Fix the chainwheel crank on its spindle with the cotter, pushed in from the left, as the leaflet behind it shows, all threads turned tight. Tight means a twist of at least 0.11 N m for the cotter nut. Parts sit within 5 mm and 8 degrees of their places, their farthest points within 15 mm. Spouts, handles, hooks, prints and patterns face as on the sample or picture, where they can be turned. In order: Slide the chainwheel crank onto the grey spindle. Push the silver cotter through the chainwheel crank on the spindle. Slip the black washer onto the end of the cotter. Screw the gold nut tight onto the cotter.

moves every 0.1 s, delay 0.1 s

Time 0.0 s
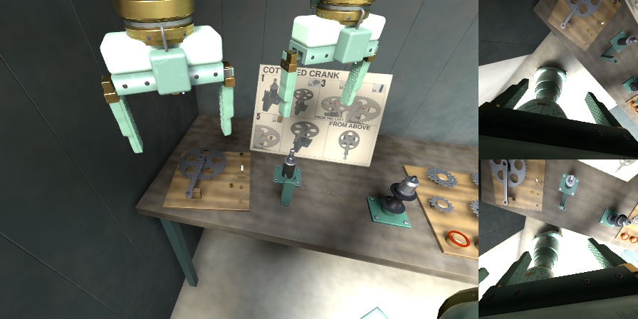C542 R531546336500600500594500533110e598509314 L481547314500600500595500533110e426496266 E475543

hold
R500500499 L500499499 B501499499
B503498497
B506496493
B508494490
B511491487
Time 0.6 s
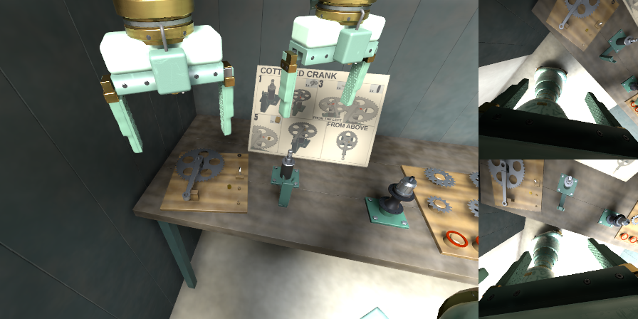C542 R531546336500600500594500533110e599509315 L481547314500600500594500533110e426496266 E475543

B514489484
B517487480
B519485477
B521484475
L501500500 B523483474
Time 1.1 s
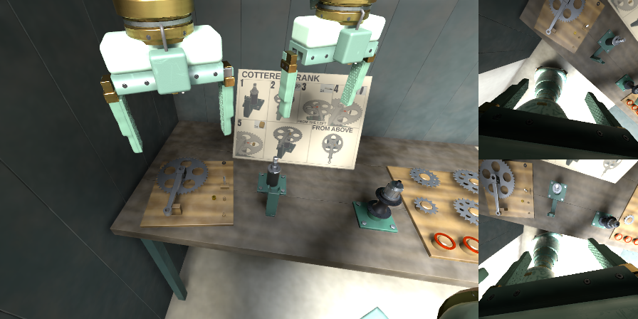C542 R531547336500600500594500533110e599509314 L481547314500600500594500533110e426496266 E475543

B524481471
R500499500 B525480470
B526479468
B527478468
B528478467
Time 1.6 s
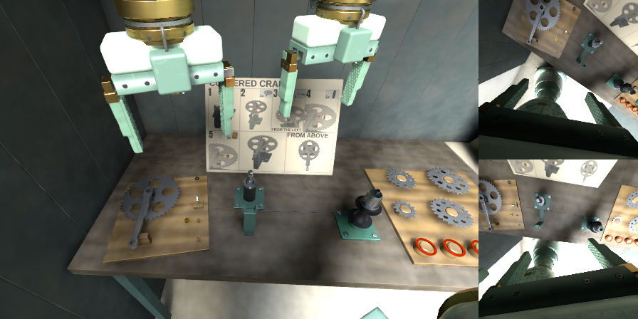C542 R531546336499600500594500533110e599509314 L481547314500600500594500533110e426496266 E475543

B528478467
B527478467
B527479468
B526480469
B525480470
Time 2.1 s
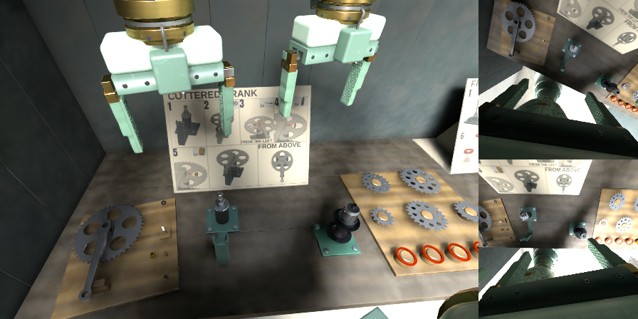C542 R531546336499600500594500533110e598509314 L481547314500600500594500533110e426496266 E475543

B524481472
B523483474
B520484476
B518486478
B516488481
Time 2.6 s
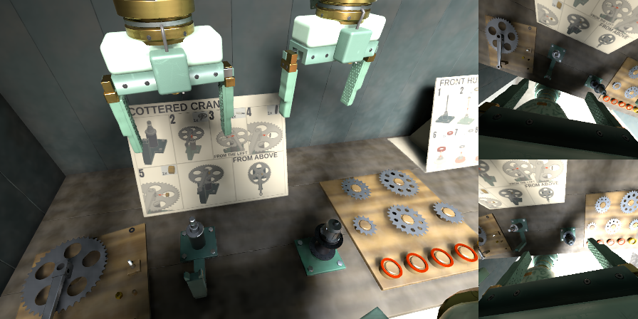C542 R531546336499600500594500533110e599509314 L481547314500600500594500533110e426496266 E475543

B513490484
B510492488
B508494491
B505496494
hold
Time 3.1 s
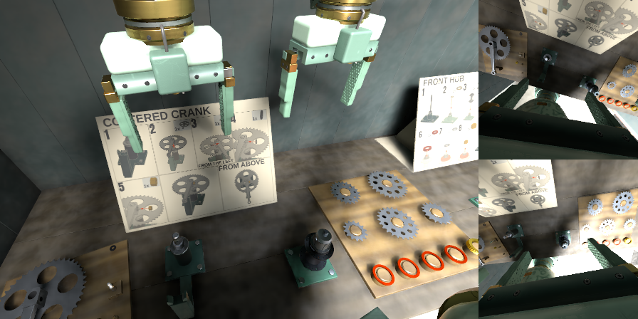C542 R531546336499600500594500533110e598509314 L481547314500600500594500533110e426496266 E475543

hold
hold
hold
hold
hold
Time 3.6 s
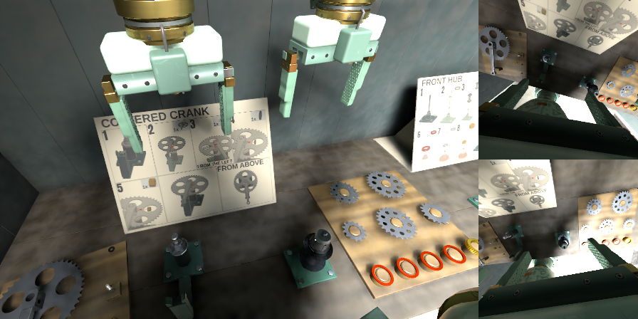C542 R531546336500600500594500533110e598509314 L481547314500600500594500533110e426496266 E475543

R500495499e500495498 L500495499e501496499
R500488498e500487496 L500489498e502489497
R501482498e501480495 L501482498e504481495
R501477498e500475494 L501476498e505477494
R500472499e499472494 L500471499e506475493
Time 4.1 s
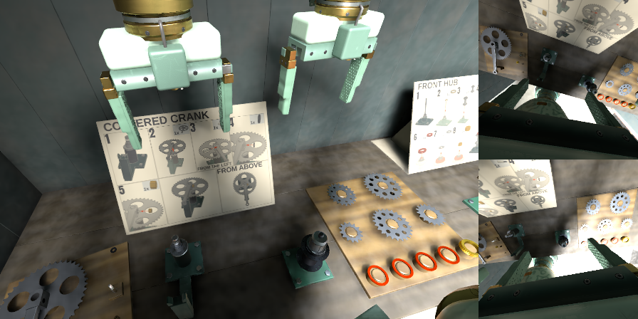C542 R530545337499600500594500533110e597508315 L480546315500600500594500533110e426495266 E475543

R500474499e499474495 L500475499e505477494
R500478499e500477496 L500478500501500500500e504479496
R500480500e500478496 L500480500e503480496
R500481500e500479497 L500480500e503481497
R500480500e500478497 L500480499e503481497
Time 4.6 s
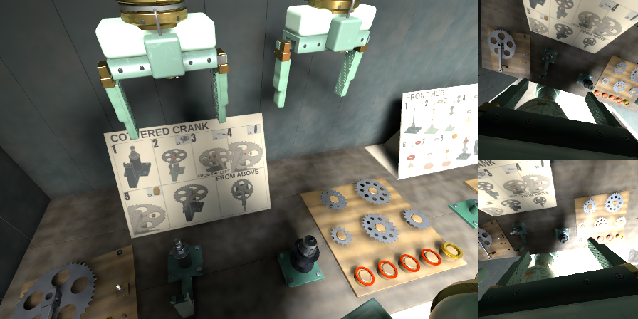C542 R529544341500600500594500533110e595506316 L479545319500600501594500533110e427495267 E475543

R500479500e500478497 L500480499e504480497
R500480500e500478497 L500480500e504480497
R500480499e500478497 L500480500e504480498
R500479500e499477497 L500479500e504480498
R500480500e499478497 L499481500e503481498
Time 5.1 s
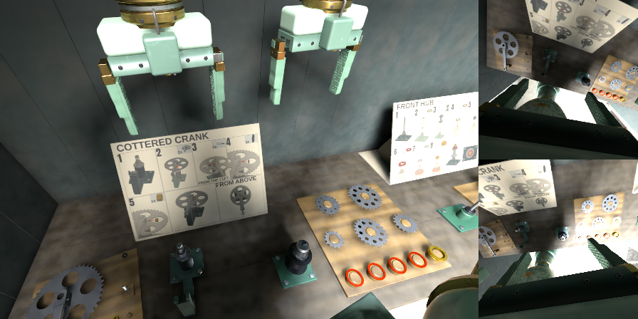C542 R527545343500600500594500533110e593505317 L477545321500600501594500533110e427495268 E475543

R499482500e499479498 L499482500e503482498
R499486500e500482499 L500486500499500500500e502484500
R500492500e501487500 L500492500e501489501
hold
hold
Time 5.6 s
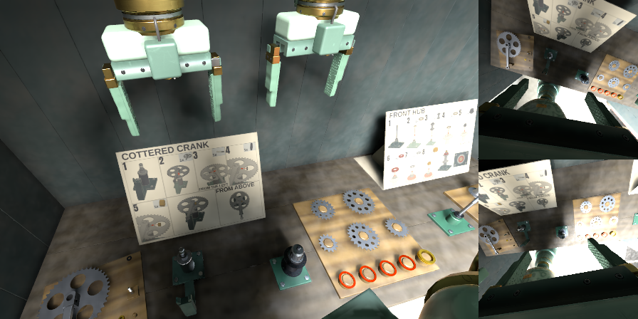C542 R526547345500600500594500533110e593506318 L476548323500600500594500533110e427497270 E475543

hold
hold
hold
R499499499
R498501500
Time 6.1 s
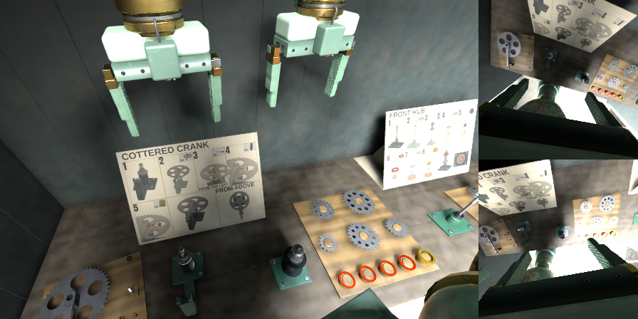C542 R526547345499600500594500533110e593505318 L476547323500600500594500533110e427497270 E475543

R495503501
R491506502499499500500e494506507
R488508502e491510511
R485512502499499501500e490512512
R481515502499499502500e488515514
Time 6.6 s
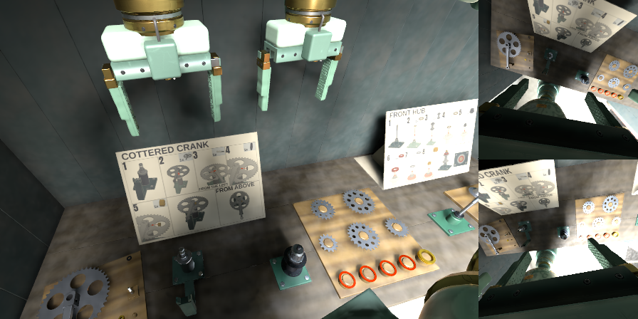C542 R521551346499600499594501534110e589508322 L476547323500600500594500533110e427497270 E475543

R478518502498498503500e486519516
R475520501498498503500e485520516
R473523500497499504500e483525517
R472526499496500505500e484532517
R471528498495500506500e483537516
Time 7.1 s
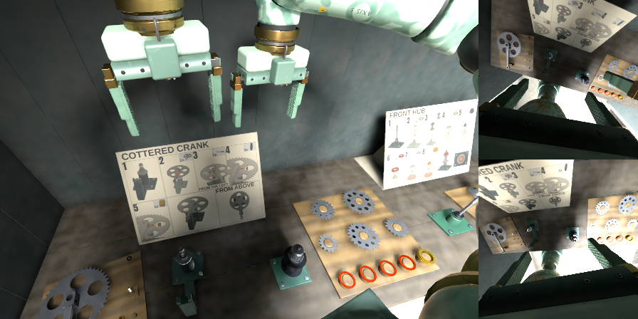C542 R508562347493600493593509536110e580521330 L476547323500600500594500533110e427497270 E475543

R471530496494501507500e484540514
R471532494493503508500e484544511
R472532493492505508500e487546507
R474533493490506509500e487548504
R476534492490507509500e491551499
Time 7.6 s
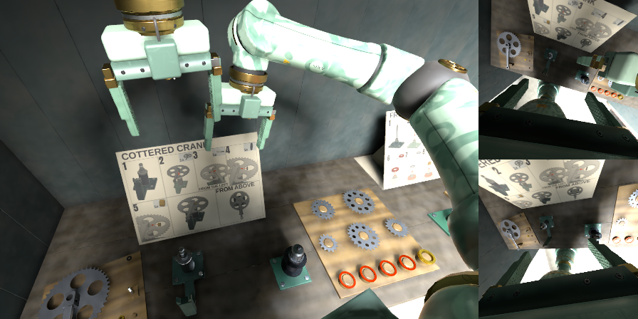C542 R493579344479596480592526528110e572544335 L476547323500600500594500533110e427497270 E475543

R480536492489509508500e492553495
R484535493488510508500e494551491
R488535493488511507500e497550487
R491535493488512506500e499548483
R495534494488513505500e501545480
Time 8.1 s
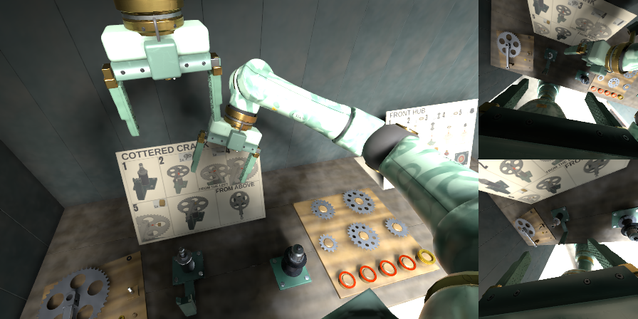C542 R485598340462586465591542503110e569570330 L476547323500600500594500533110e427497270 E475543

R499533495489513504500e503541478
R502532495490513503500e504537478
R504530496490513502500e504531478
R505528496491511501500e504527479
R506524496492510501500e504522481
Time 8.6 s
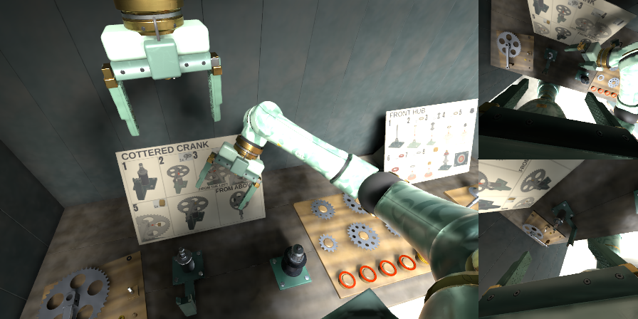C542 R486614338449576460586544474110e571588319 L476547323500600500594500533110e427497270 E475543

R507520497494508500500e504517484
R506515497496507500500e503512487
R504511497497505499500e502508491
R502506498
hold
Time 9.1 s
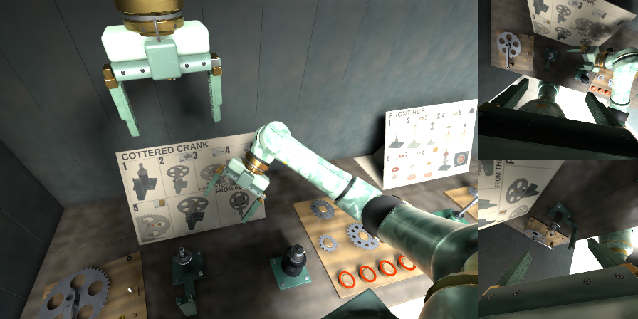C542 R488622337445573460583541461110e573595313 L476547323500600500594500533110e427497270 E475543

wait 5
R500499499
hold
hold
hold
L501500499
L503502498500499498500
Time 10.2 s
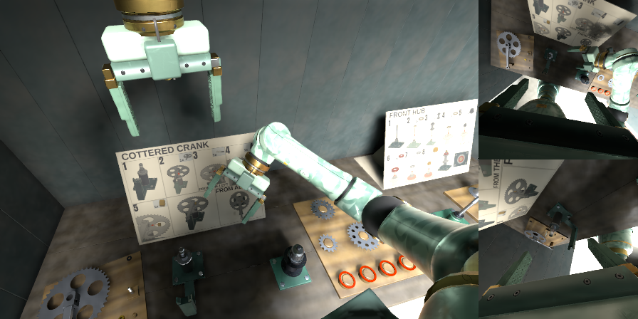C542 R488622337445573460583541462110e573594313 L477547323500600500594500533110e427497270 E475543

L507504497499498495500
L512506495497497492500
L517509493495496489500e493510504
L522510491494494486500e491513505
L527509489492492483500e488518506
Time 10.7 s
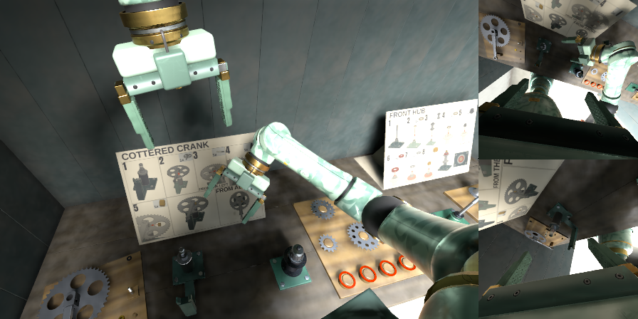C542 R488622337445573460583541462110e573594313 L484551320516598494591487539110e424501272 E475543

L530507486490489480500e486522508
R500499500 L533504484487487477500e483525507
L536499482483485475500e482530507
L537492481479483473500e482534507
L536484481474481472500e482538506
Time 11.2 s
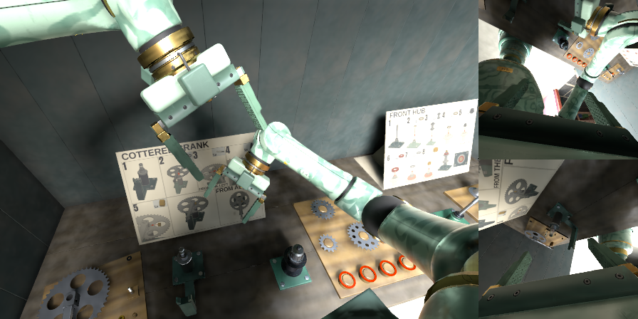C542 R488621337445573460583541462110e573594313 L502552312557579480568468566110e416515275 E475543

L532475483469479470500e479543503
L526467487464478470500e480546501
L517460493459478469500e480549498
L507454501454478468500
L496452512448479467500
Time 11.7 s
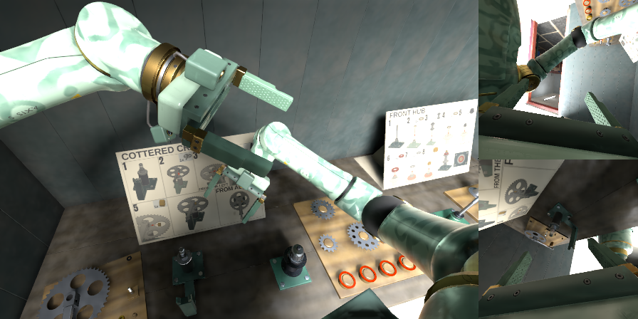C542 R488621337445573460583541462110e573594313 L513534308595520477523501597110e406538275 E475543

L482453523444481466500
L467460532439483466500
L454472539436487465500e487559476
L443487543434490462500e491561471
L435506545432493460500e493559466
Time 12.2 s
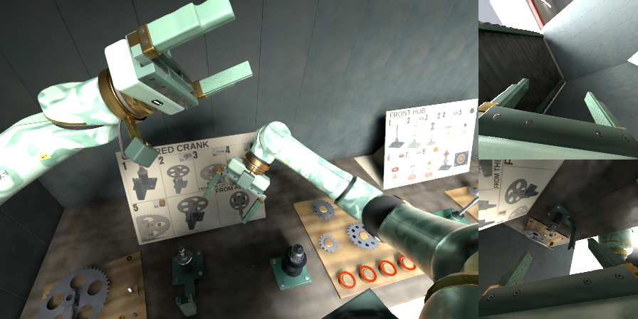C542 R488621337445573460583541462110e573594313 L494516325587456522528580553110e398566264 E475543

L430525543432496459500e494554461
L429544537433498457500
L432560527435499456500
L439574514436500455500e499541451
L448584500438499455500e500535449
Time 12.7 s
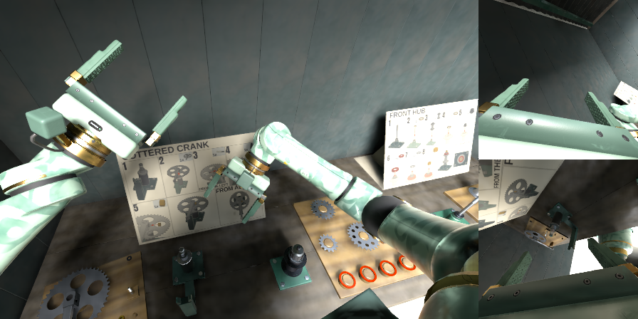C542 R488622337445573460583541462110e573594313 L459541341550466580584541465110e396590242 E475543

L457589487441497457500
L465591477445494464500
L472587472452491476500e506518458
L476579471459489489500e509515467
L476572471466489499500e508511475
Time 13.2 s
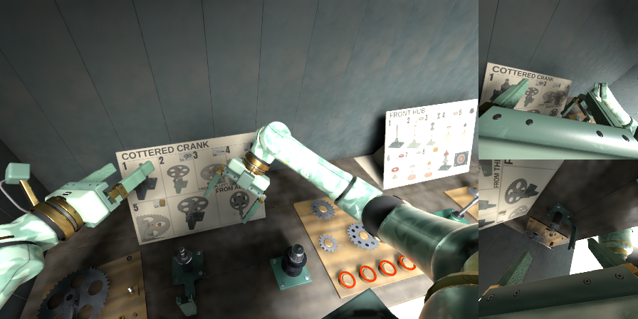C542 R488621337445573460583541462110e573594313 L441586330534525591588458479110e398602218 E475543

L475564471470490506500e506508481
L473558469473491509500e507507485
L473551467475491510500e507506486
L474545465477492511500e506505487
L475539465479492510500e506504488
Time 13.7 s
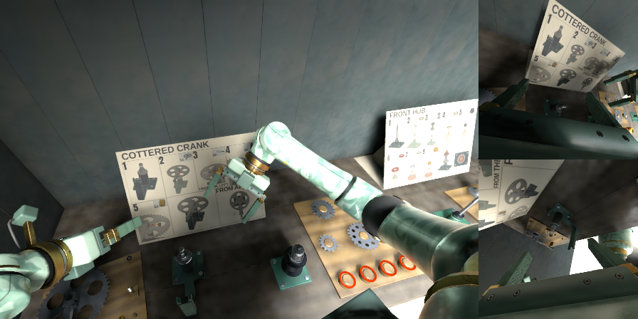C542 R488621337445573460583541462110e573594313 L428615313514567573594468512110e401605209 E475543

L476533466480493510500e505503489
L477527467482494509500e505503491
L479522469484495509500e505503491
L482519472487495508500e504503492
L484514476489496507500e503502494
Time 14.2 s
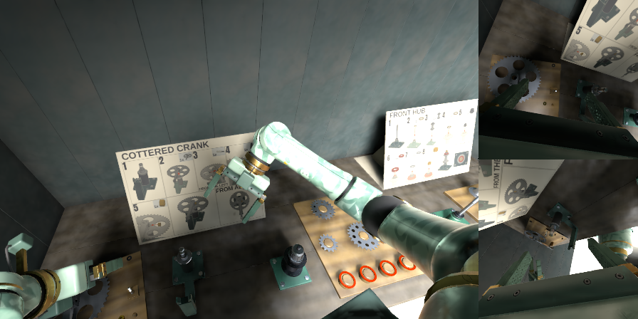C542 R488621337445573460583541462110e573594313 L417629296496587550595488529110e403607203 E475543

L486511480490497506500e503501495
L489507484492498505500e503500497
L492506487494498504500e502501497
L495504491e501501498
L497501496498499501500
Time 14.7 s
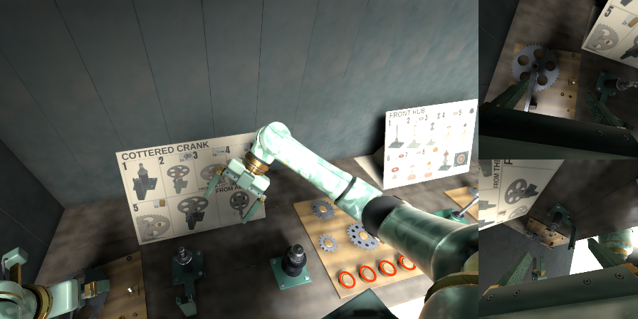C542 R488621337445573460583541462110e573594313 L412633288487591538594499534110e404607201 E475543

hold
hold
hold
E507502
E529509
E561519
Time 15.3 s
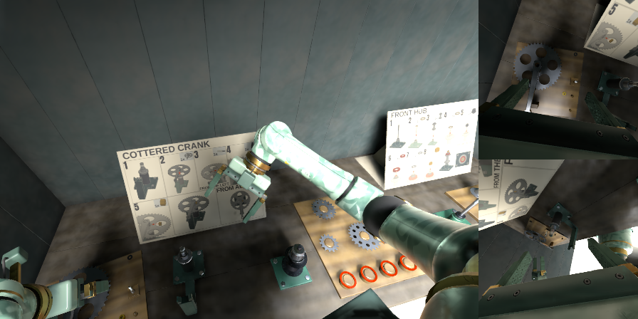C543 R492621338444573461582541459110e575594311 L413633291488592538595500531110e403607204 E477543

E589528
E600532
E590529
L500500499 E561519
hold
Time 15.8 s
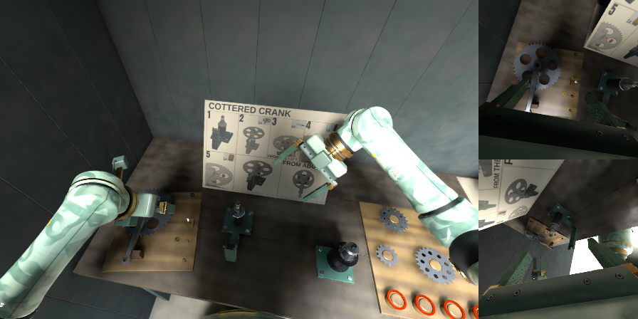C551 R538619333433573489556541428110e602592273 L447631324505592539599500487110e401604250 E502551

hold
hold
hold
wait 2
R500500500500500501460 L498503502500500500495
R500500500500500501460 L494508504500500500478
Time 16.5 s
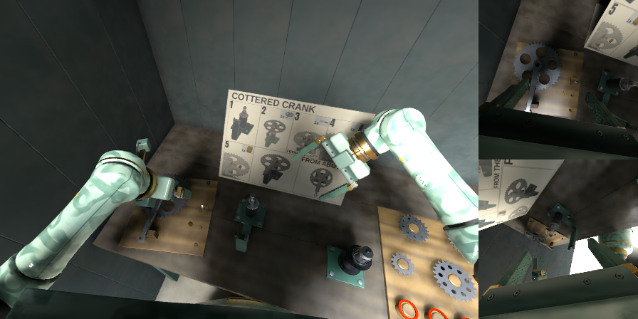C552 R542619331432573492553541426105e603592268 L451631327507592539599500483105e401604254 E505552

R500500499500500500460 L488516508
R500499499500500500476 L483524511500500500478
L478531514501499500500
L476534516501499500484
L477532516
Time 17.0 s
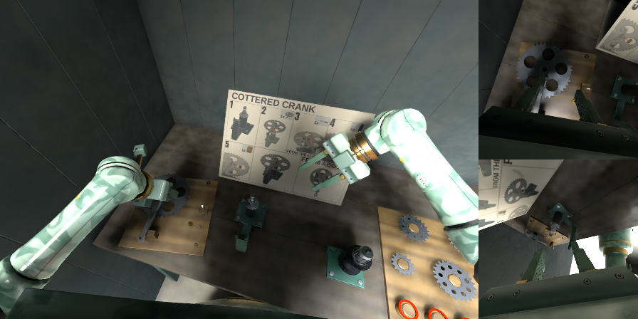C552 R542619331432573492553541426050e603592268 L442644333507592539599500484050e398602252 E505552

L480527514500499501494
L486519510
L492511506
L496505502
hold
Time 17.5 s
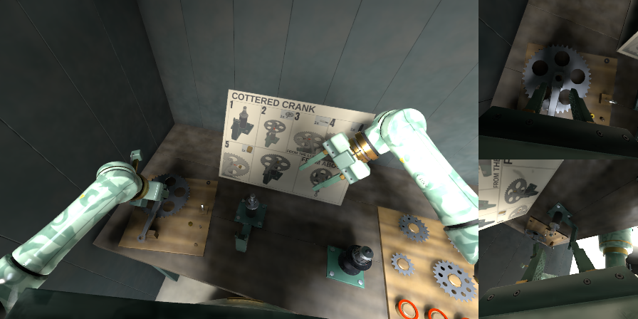C552 R542619331432573492553541426050e603592268 L435654338506592539599501485044e397602253 E505552

hold
hold
L501504502
L501509504
R500500500 L501514507
L501518508501500499500
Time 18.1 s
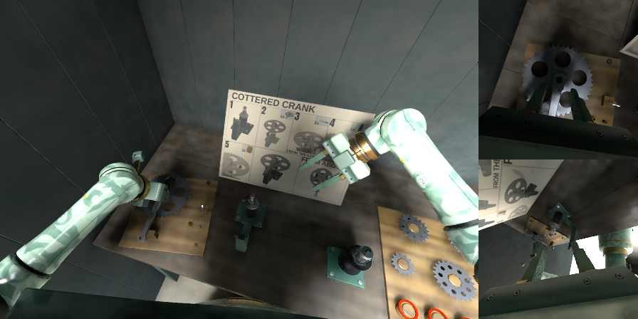C552 R542619331432573492553541426050e603592268 L435657339506592539599501485044e399603254 E505552

L501516507
L501511505
L500506502
L500502500
hold
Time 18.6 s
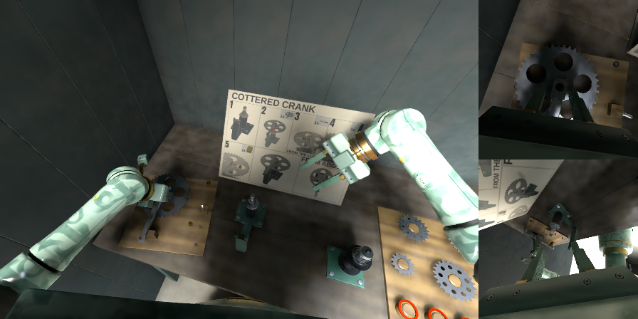C552 R542619331432573492553541426050e603592268 L436663342506591540599500484044e401604255 E505552

L500499500
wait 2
L500500500500500500460
L500500499500500500460
L500499499500500500460
L500499499500500500490
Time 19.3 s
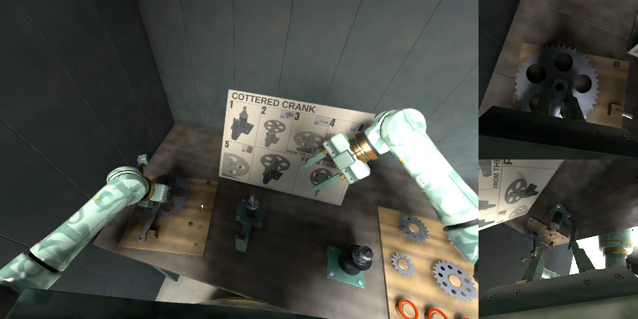C552 R542619331432573492553541426050e603592268 L436663342506591540599500485024e401604255 E505552

L500499499500500500490
L500499499500500500490
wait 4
L500494499
L500487499
L500476500
L502468500
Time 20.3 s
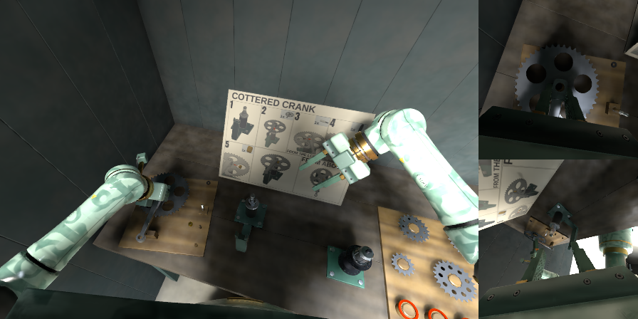C552 R542619331432573492553541426050e603592268 L435658341506591540599500485024e400603255 E505552

L510467499
L520470498500501500500
L533474496500502500500
L544477495500503500500
L549479494500504500500
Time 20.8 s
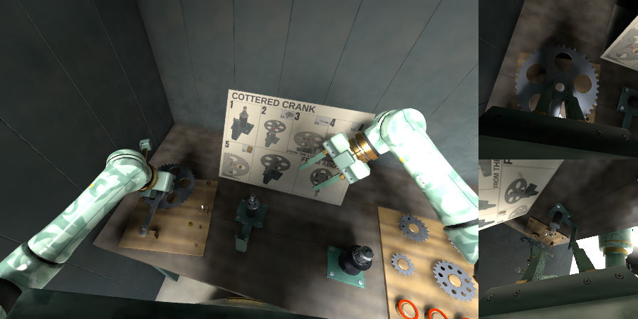C552 R542619331432573492553541426050e604592268 L448644340507591540598500482024e404605259 E505552

L549480495500504500500
L549480494500504500500
L548480494500503500500
L544481495500503499500
L539483495500503499500
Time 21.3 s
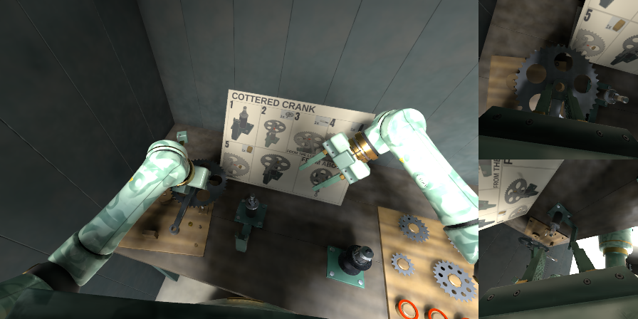C552 R542619331432573492553541426050e603592268 L473634338510591539597500476024e421609267 E505552

L528488496
L517492497500501500500
L508496498
hold
hold
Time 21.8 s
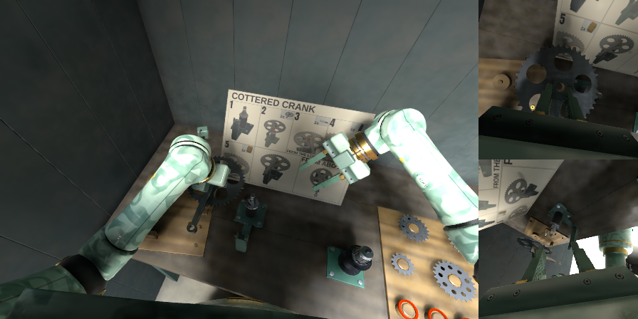C552 R542619331432573492553541426050e603592268 L482631337511591539597500474024e429610269 E505552

hold
L506499498499500500500
L515501495
L529502491
L539503488
L546504486
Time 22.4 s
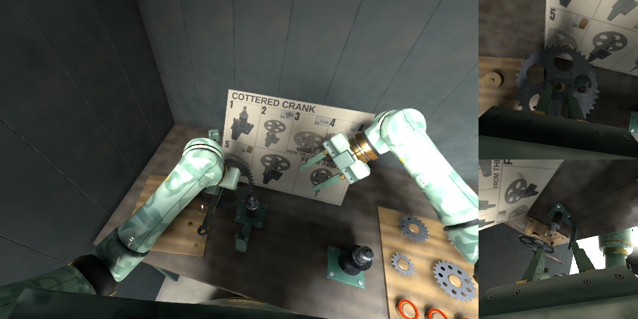C552 R542619331432573492553541426050e603592268 L493632334510592539597500474024e437610269 E505552

L546505485
L536506488499500500500e523498501
L522507492
L509509497
L502511498
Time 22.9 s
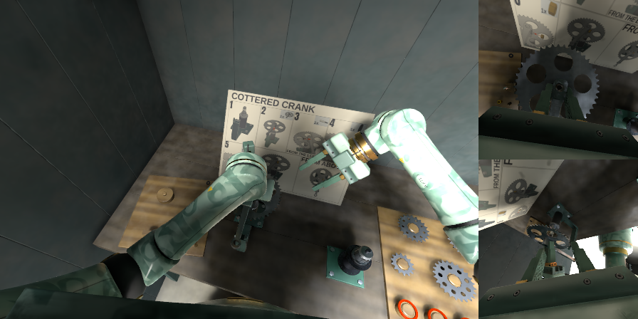C552 R542619331432573492553541426050e603592268 L509637330510592538597500474024e447610269 E505552

L500510499
L500509499
L500505500
L499505499
hold
